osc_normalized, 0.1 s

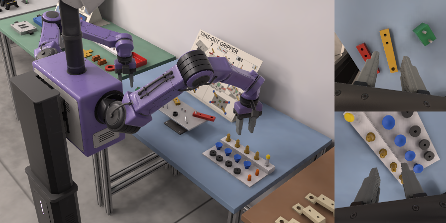R 521 -398 983, 0 1 -100, -90 43 0, 40. L 414 227 943, 0 0 -100, 85 -52 -1, 41. Base. Camera -562 -1171 1938, 55 62 -56, 75 -66 1

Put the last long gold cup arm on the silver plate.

[-0.002, -0.004, -0.009, 0.000, 0.000, 0.000, 0.14, -0.001, -0.005, -0.068, -0.009, -0.010, 0.132, 0.14, 0.000, 0.000, 0.000]
